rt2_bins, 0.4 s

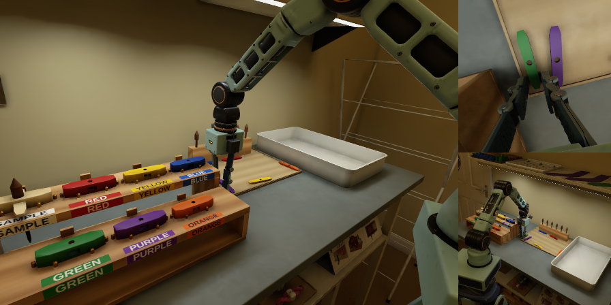R 578 -87 33, 0 1 -100, -36 -93 -1, 24. Base. Camera 224 499 409, 46 -81 -36, -85 -52 7

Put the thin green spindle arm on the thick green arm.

0 128 128 128 128 129 128 255 128 128 128
